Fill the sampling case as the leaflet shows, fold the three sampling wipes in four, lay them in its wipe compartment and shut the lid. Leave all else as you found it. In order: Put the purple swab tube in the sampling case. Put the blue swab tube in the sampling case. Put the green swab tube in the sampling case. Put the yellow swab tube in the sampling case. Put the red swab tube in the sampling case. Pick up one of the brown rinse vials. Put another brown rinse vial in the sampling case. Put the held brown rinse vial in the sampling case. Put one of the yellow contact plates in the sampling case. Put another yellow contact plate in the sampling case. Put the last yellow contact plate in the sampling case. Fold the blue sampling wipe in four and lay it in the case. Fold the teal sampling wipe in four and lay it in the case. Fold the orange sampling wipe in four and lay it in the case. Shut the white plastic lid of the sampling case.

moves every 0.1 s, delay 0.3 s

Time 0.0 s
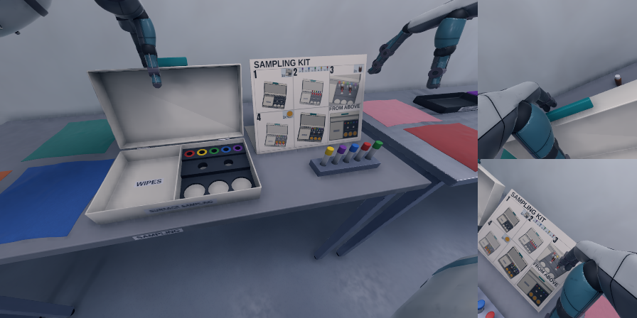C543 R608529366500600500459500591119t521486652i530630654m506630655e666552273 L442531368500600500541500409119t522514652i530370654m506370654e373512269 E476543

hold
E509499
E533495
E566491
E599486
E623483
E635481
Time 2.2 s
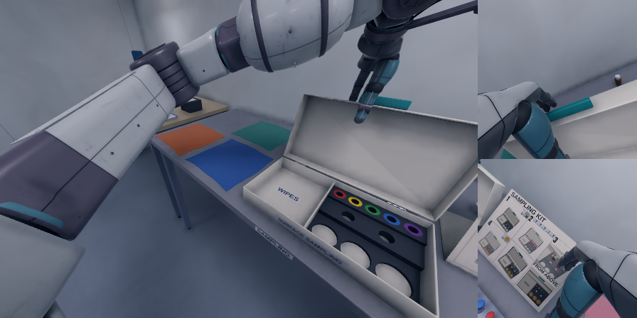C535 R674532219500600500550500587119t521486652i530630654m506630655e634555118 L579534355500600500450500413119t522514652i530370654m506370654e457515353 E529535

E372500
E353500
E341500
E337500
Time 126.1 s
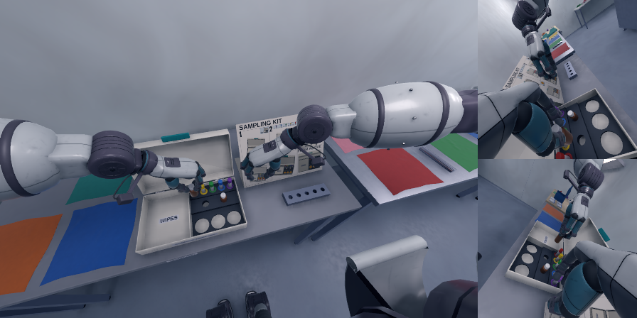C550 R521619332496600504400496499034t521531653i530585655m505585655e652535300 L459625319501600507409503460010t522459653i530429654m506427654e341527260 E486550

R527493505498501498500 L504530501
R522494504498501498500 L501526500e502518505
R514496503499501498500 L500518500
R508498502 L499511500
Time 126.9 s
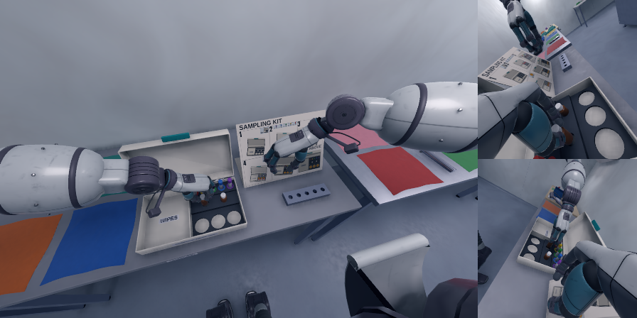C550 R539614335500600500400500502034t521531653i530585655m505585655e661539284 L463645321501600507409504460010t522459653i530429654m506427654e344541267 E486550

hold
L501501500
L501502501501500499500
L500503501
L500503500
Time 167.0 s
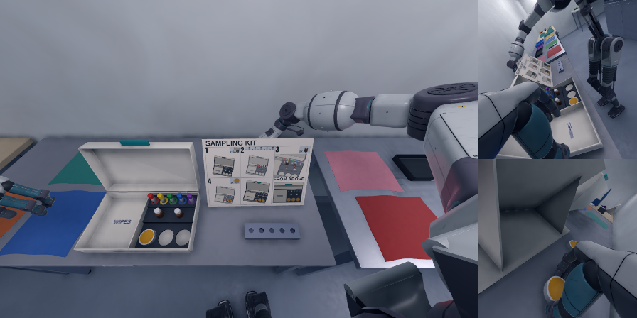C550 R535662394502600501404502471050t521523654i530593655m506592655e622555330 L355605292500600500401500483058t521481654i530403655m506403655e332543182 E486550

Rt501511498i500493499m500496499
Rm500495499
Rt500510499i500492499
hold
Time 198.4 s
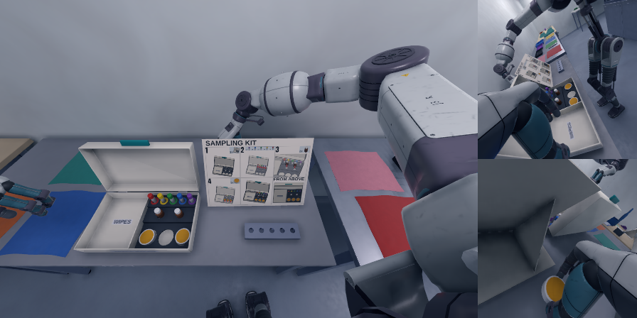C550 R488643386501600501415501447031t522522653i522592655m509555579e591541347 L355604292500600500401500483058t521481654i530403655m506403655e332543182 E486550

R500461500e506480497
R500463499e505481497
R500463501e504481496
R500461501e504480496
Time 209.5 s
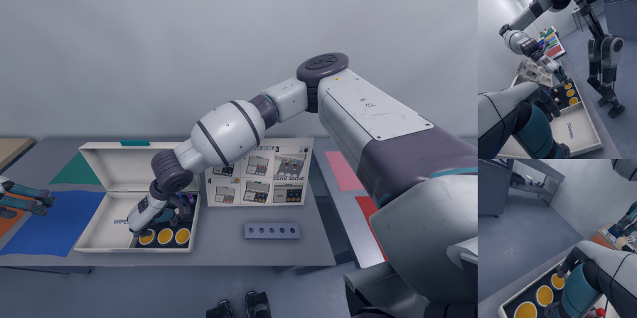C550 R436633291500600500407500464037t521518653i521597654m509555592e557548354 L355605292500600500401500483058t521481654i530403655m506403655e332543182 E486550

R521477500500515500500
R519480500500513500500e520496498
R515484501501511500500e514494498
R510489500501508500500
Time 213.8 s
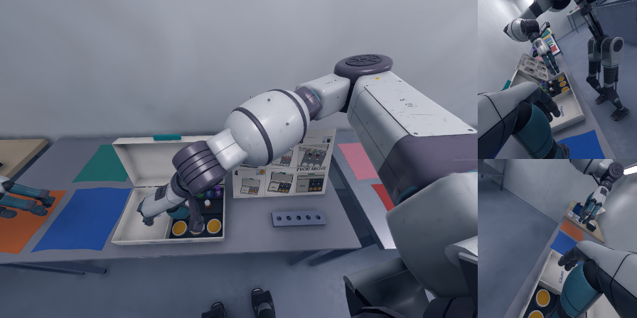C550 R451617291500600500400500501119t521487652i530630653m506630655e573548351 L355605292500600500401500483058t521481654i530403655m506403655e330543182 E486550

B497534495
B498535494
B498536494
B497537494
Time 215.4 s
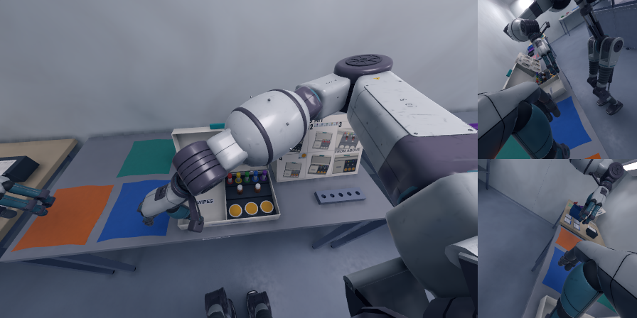C550 R451617291500600500400500501119t521487652i530630653m506630655e573548350 L355605292500600500401500483058t521481654i530403655m506403655e330543182 E486550

B497541494
B497541494
B497541494
B497540493
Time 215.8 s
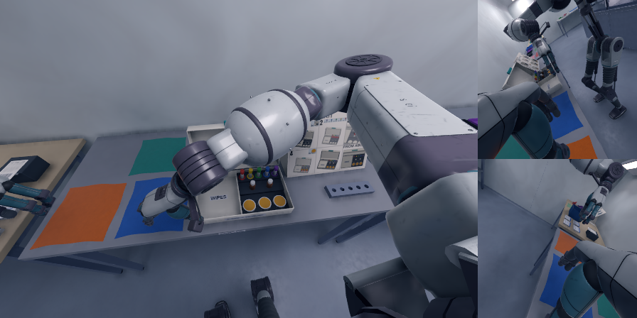C550 R451617291500600500400500501119t521487652i530630653m506630655e573548351 L355605292500600500401500483058t521481654i530403655m506403655e330543182 E486550

B497540494
B497539494
B497539494
B498539494
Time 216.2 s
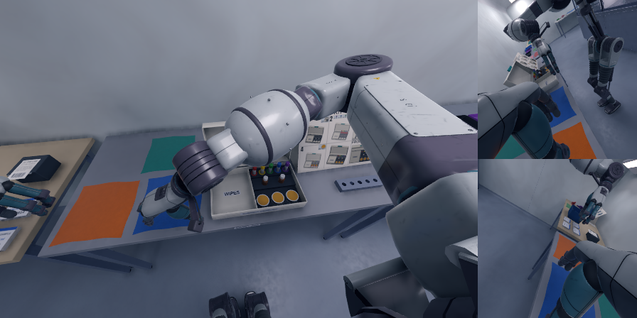C550 R451617291500600500400500501119t521487652i530630653m506630655e573548351 L355605292500600500401500483058t521481654i530403655m506403655e330543182 E486550

B498538494
B497537494
B497536494
B497536494
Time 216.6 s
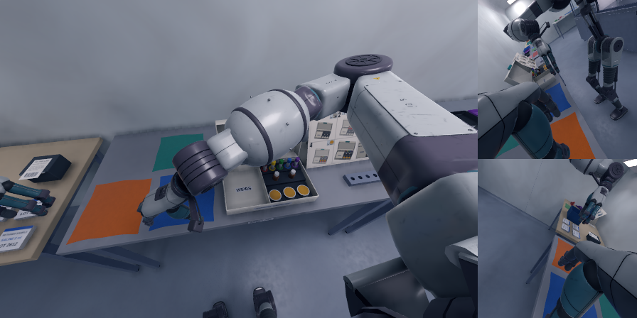C550 R451617291500600500400500501119t521487652i530630653m506630655e573548351 L355605292500600500401500483058t521481654i530403655m506403655e330543182 E486550

B498535495
B498534495
B498533495
B497532495
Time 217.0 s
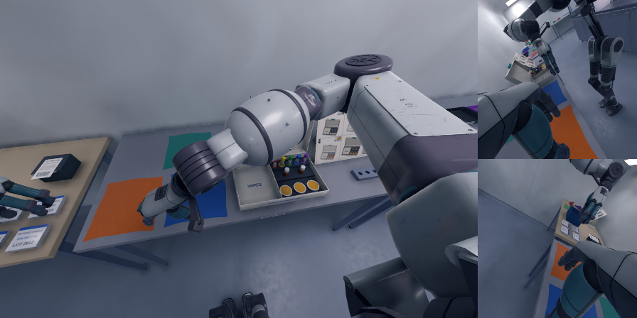C550 R451617291500600500400500501119t521487652i530630653m506630655e573548351 L355604292500600500401500483058t521481654i530403655m506403655e330543182 E486550

B497531495
B498530495
B498529495
B498528496
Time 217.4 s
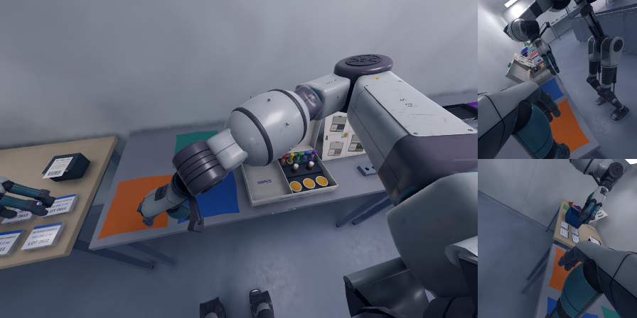C550 R451617291500600500400500501119t521487652i530630653m506630655e574548351 L355605292500600500401500483058t521481654i530403655m506403655e331543182 E486550

B498526496
B498525496
L501499500 B498524496
B499522497
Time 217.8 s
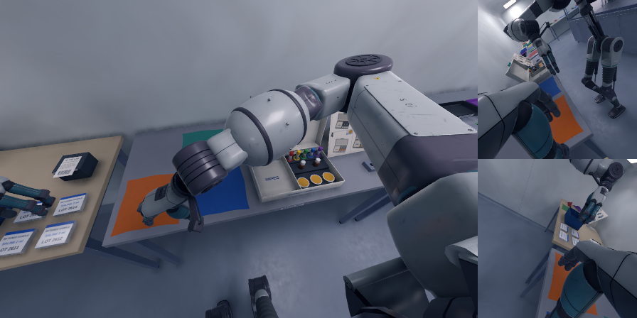C550 R451617291500600500400500501119t521487652i530630653m506630655e574548351 L355605292500600500401500483058t521481654i530403655m506403655e331543182 E486550

B499521497
B499520497
B498518497
B498516497
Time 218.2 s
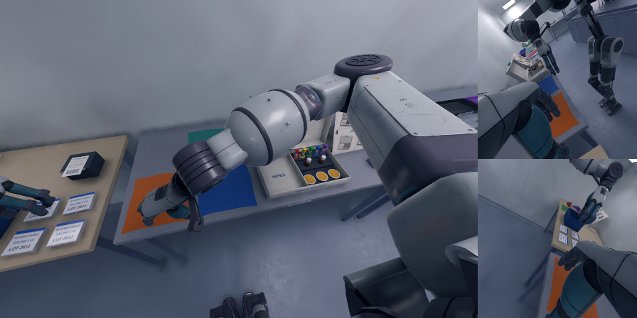C550 R451617291500600500400500501119t521487652i530630653m506630655e574548351 L355604292500600500401500483058t521481654i530403655m506403655e331543182 E486550

B499515498
B499513498
B499512498
B499511498
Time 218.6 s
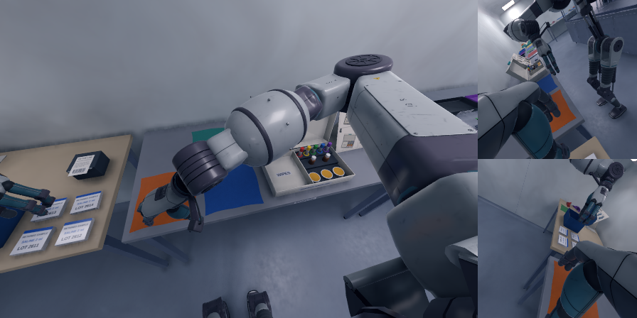C550 R451617291500600500400500501119t521487652i530630653m506630655e574548351 L355605292500600500401500483058t521481654i530403655m506403655e332543182 E486550

B500509499
B500507499
B500505499
B499504499
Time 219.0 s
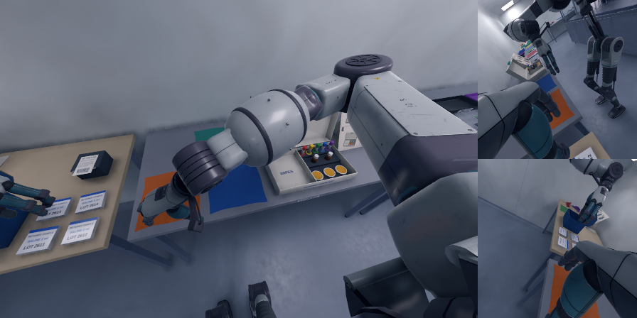C550 R451617291500600500400500501119t521487652i530630653m506630655e575548351 L355605292500600500401500483058t521481654i530403655m506403655e332543182 E486550

hold
hold
hold
hold
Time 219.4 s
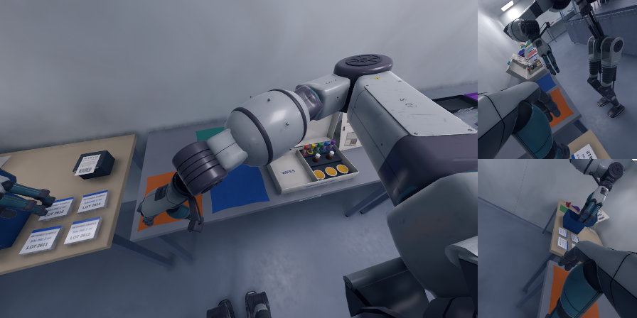C550 R451617291500600500400500501119t521487652i530630653m506630655e575548351 L355605292500600500401500483058t521481654i530403655m506403655e332543182 E486550

hold
hold
hold
E505500
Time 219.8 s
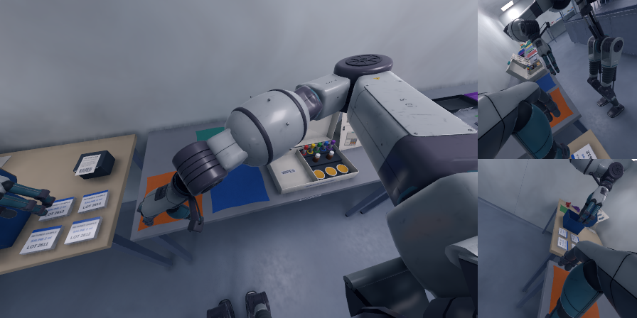C550 R451617291500600500400500501119t521487652i530630653m506630655e575548351 L355604292500600500401500483058t521481654i530403655m506403655e332543182 E486550

E523500
E545500
E557500
E547500
hold
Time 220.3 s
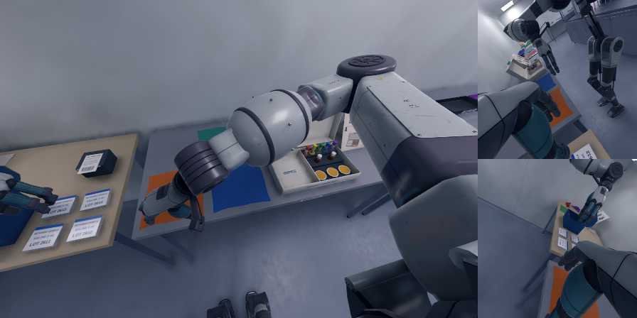C550 R454617293500600500400500506119t521487652i530630653m506630655e581548348 L358604299500600500401500488058t521481654i530403655m506403655e330543190 E489550

hold
hold
hold
hold
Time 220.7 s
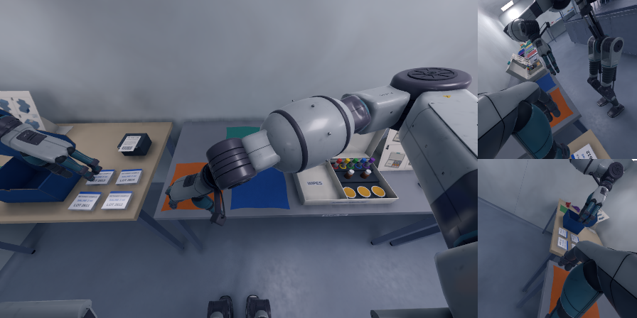C550 R467617300500600500403500524119t521487652i530630653m506630655e601548330 L373604324500600500400500507058t521481654i530403655m506403655e326543222 E500550

hold
R502501502i500496501m500499500 L504501501500499500500t500499500i500501500m500501500
R504502504500501500500t500503501i500493501m500496500 L510503503500497500500t500496500i500505500m500504500
R508503508500503500500t500507501i500490501m500492500 L520506505500495500500t500492500i500508500m500508500
R512504512500504500500t500510501i500490500m500490500 L529508507500493500500t500490500i500506500m500505500
R517506516500504500500t500511501i500490500m500489500 L536510510500491500500t500495500i500506500m500505500
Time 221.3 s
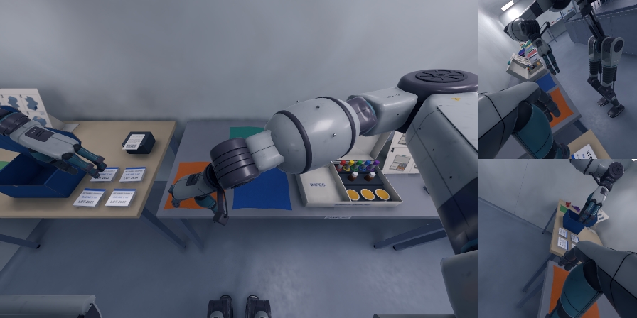C550 R468618301500600500403500525119t521487652i530628654m506630655e603548329 L375605325500600500400500506058t521481654i530403655m506403655e326543224 E500550

R520508520500505500500t500511500i500490500m500489500 L541512511501490500500t500496500i500505500m500505500
R523510523500507500500t500511500i500489500m500489500 L544513511501489500500t500499499i500503499m500502499
R525510525500507500500t500510500i500489500m500489500e528501482 L544513511501489499500t500494498i500505499m500503499
R526511526500507500500t500510500i500489500m500489500e528500482 L544513512501489499500t500500499i500501500m499500500
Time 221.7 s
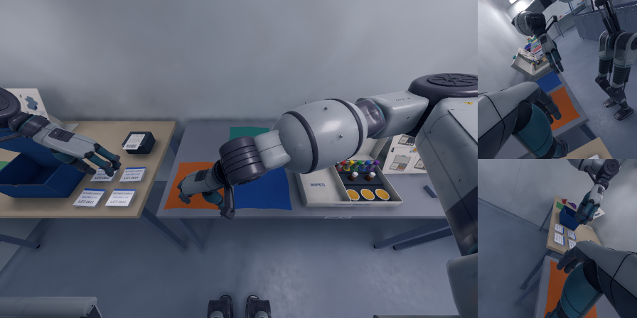C550 R474620307500600500405500531098t521498653i530614655m506618655e612549324 L388609329499600499400499494041t522473654i530411655m506410655e326542229 E500550

R526510526500508500500t500511500i500489500m500489500e526501482 L544513511501489499500t500497500i500502500m500501500
R527511525500508500500t500510500i500489500m500489500e525503481 L544513511501489499500t500495500i500504500m500502500
R527510525500508500500t500509500i500488500m500489500 L544512512502489499500t501491499i500506499m500503500
R529512523500509500500t500509500i500495500m500488500 L544513510501488499500t500502500i500498500m500499500
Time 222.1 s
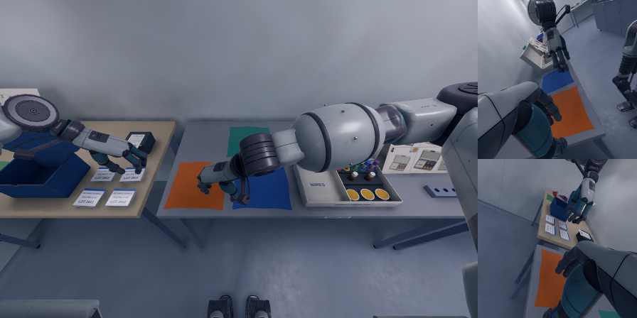C550 R485624318500600500409500541072t521511653i530601655m506604655e623550316 L408615334499600499402499478035t522469652i530415654m506413654e327541238 E500550

R530512520500510500500t500509500i500495500m500495500 L544514508501488499500m500499501e506496529
R532511517501511500500t500509500i500497500m500495500 L545513506502487500500t499507501e508495532
R533512514501512500500t500501500i500496500m500499500 L545513504502487500500e510496534
R534513509500513500500t501504499i500494499m500495499 L546515501501486499500e511503534
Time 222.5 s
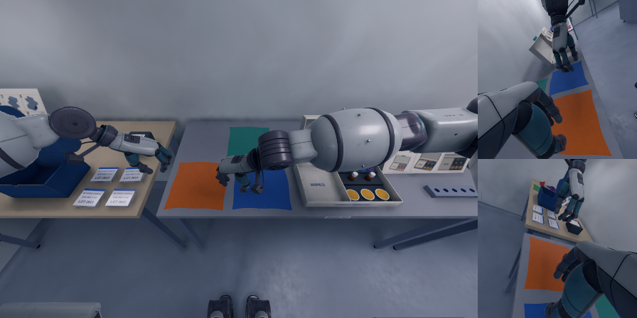C550 R497629328500600499415500553047t521522653i530589655m506590655e634552307 L427621338500600499408499461029t522465652i530418654m506414654e329540251 E500550

R534510507501514500500t500502500i500499500m500498500 L545513499501485499500e513505535
R533511502501514500500t500503500i500499500 L544515496501485499500e516510537
R532511499501513500500t500507499i500498500m500499500 L544516494502485499500e517515537
R532509497501513500500t500501500i500502500m500501500 L544515493502484499500e521520539
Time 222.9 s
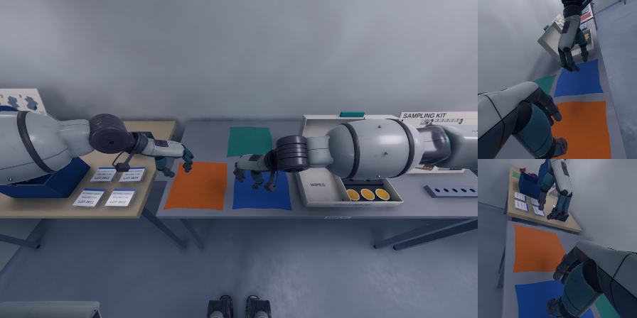C550 R512634334499600500426500568037t521528653i530584654m506587654e644555295 L446627340500600499418499443036t521471653i530414654m506414655e334540267 E500550

R531510495500514500500m500501500 L544515491502483499500e525525541
R531510494500514500500m500501500 L544516490502483500500
R531511494501514500500t500498500i500501500 L544515490502484500500
R531514492501513500500 L544516490501484499500
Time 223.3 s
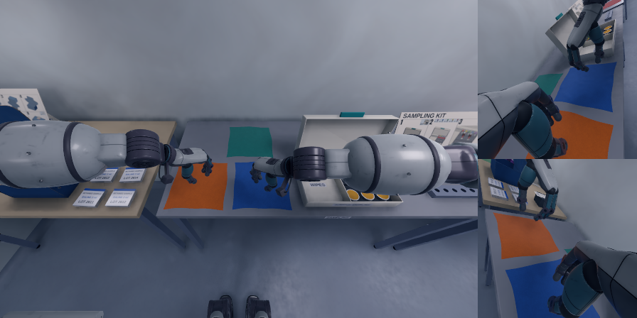C550 R527639333499600501442499581033t521532653i530584654m506586654e653558283 L465633337500600500433500425036t521471653i530414654m506414655e344548284 E500550

R530517489501512500500e512502474 L543518490501484499500e545536543
R523520488500509500500 L540522488502486500500e547536538
R516522487500505499500 L535526487502489501500e544538529
R509520488 L526528487501494500500e534534518
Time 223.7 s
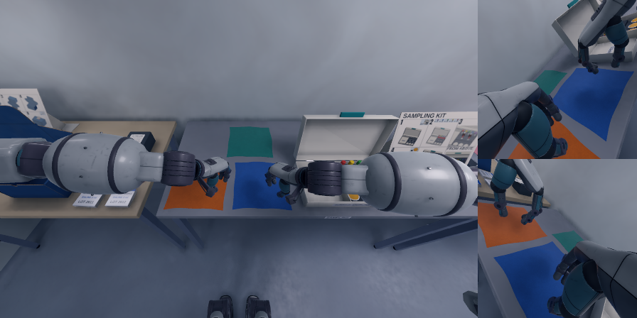C550 R540644330499600502460498592036t521530653i530586654m506587654e659560270 L484640332501600500453501411036t521471653i530414654m506414655e360563303 E500550

R505517490 L517527488e522527509
R502511493500500500500 L510520492e514518504
R501506496 L506512495e508511501
R501503498 L503506497500500500500e504505500
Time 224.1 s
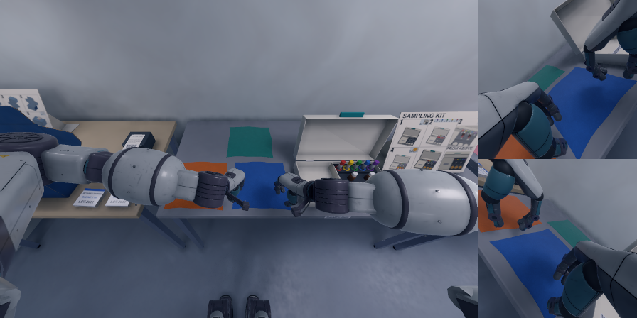C550 R546653324499600502466498594037t521530653i530586654m506587654e660562265 L498651326501600502465502406036t521471653i530414654m506414655e374577311 E500550

hold
hold
hold
R500501500 L499501500
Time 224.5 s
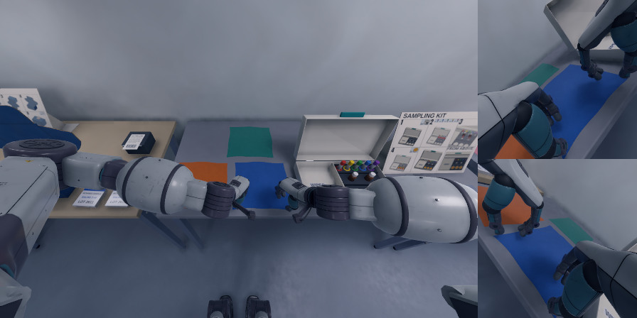C550 R547656323499600502466498594037t521530653i530586654m506587654e661562264 L500656324501600502466502406036t521471653i530414654m506414655e377580312 E500550

R500502501 L499502500
R500504501 L500504501
R500506502 L500505501
R500508502 L500507502501500500500
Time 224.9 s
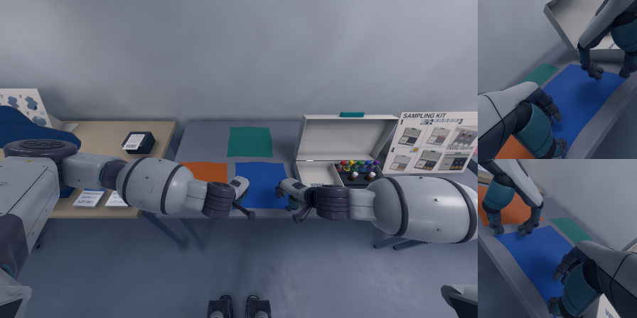C550 R547656323499600502466498594037t521530653i530586654m506587654e661563264 L500656324501600502466502406036t521471653i530414654m506414655e377580312 E500550

R500509503501500501500 L500509502
R501508503 L500508501
R501506502 L500506501
R500504501 L500504501
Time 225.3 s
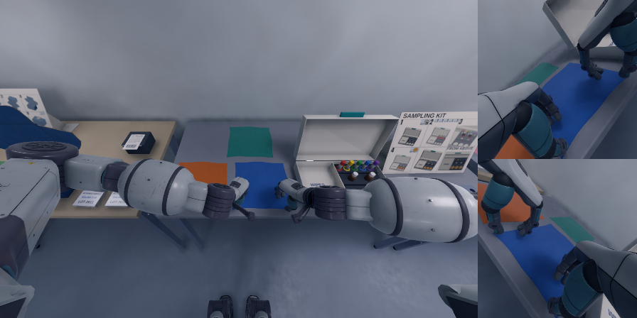C550 R547659324499600502466497594037t521530653i530586654m506587654e660564265 L500660325501600503466503406036t521471653i530414654m506414655e377582311 E500550

R500503501 L499503500
hold
hold
hold
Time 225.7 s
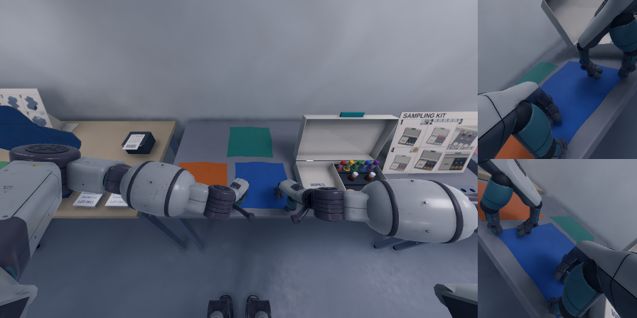C550 R547661325499600503466497594037t521530653i530586654m506587654e660565265 L500661325501600503465503406036t521471653i530414654m506414655e377583310 E500550

R500501500 L501501500
R500502500 L501502500
R500502500 L500502500
R500502500 L499502501
R500502500 L500502500
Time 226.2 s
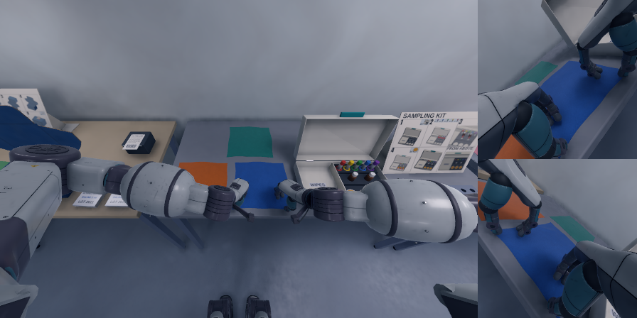C550 R547662325499600503466497594037t521530653i530586654m506587654e660566265 L500662325501600503466503406036t521471653i530414654m506414655e377583310 E500550

R500502500 L500503500
R500502500 L500503500
R500503500
L500503500
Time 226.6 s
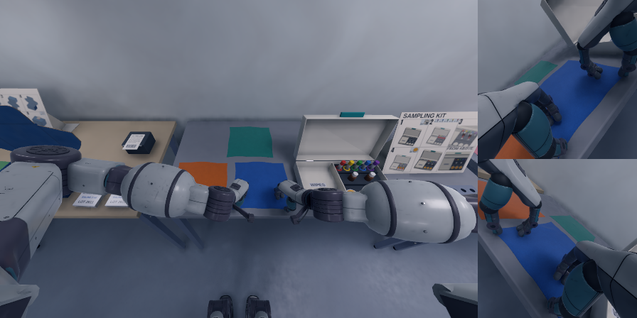C550 R547663325499600503466497594037t521530653i530586654m506587654e660566265 L500663325501600503466503406036t521471653i530414654m506414655e377584310 E500550

hold
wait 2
R500502501 Li500499500m500501499
Rt501505499i500497499m500498499 L500502501t501496500i500502500m500503499
Rt502513498i500492499m500495499 Lt501489498i500507499m500505499
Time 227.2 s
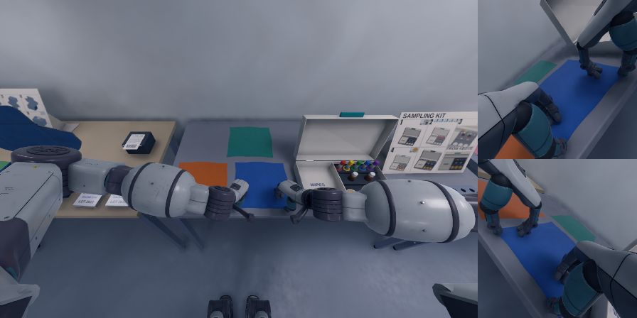C550 R547663325499600502466497594036t521530653i530586654m506587654e660566266 L500663325501600502465502406035t521470653i530414654m506414654e377584310 E500550

Rt502521495i500487497m500493498 L500501501t502481496i499512497m500506498
R500501501t502520495i500488497m500493498 Lt502481495i499511497m500506498
Rt499491502i500505501m500502501 Lt499507502i500495501m500497501
R500501500t499486504i500508503m500503502 L500501500501500500500t499512504i500492503m500497502
Rm500503502 L500502499i501493503m500497502
R500503499t499495502i500500501m500498501 L500503499t500504502i500501501m500502501
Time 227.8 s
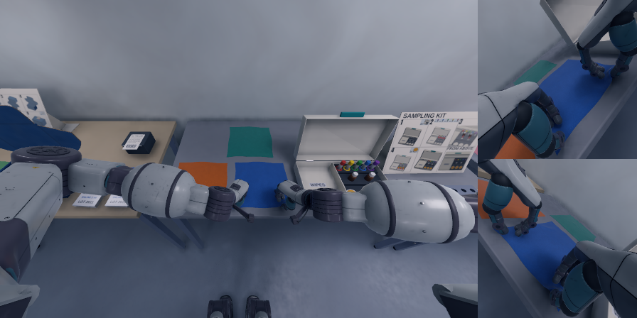C550 R547663325499600503466497594006t523550648i530573651m506579652e660566265 L500663325501600503466503406009t523452649i529426652m506421652e377584310 E500550

Rt500501500i500497499m500498499 Lt500498500i500503499m500502499
Rt501509499i500492498m500496499 Lt501491498i500507498m500505499
Rt502518495i500487496m500493497 Lt502484496i500511497m500506498
R501502501t503524492i500485495m500492497 L499502501t502482495i500512497m500507498
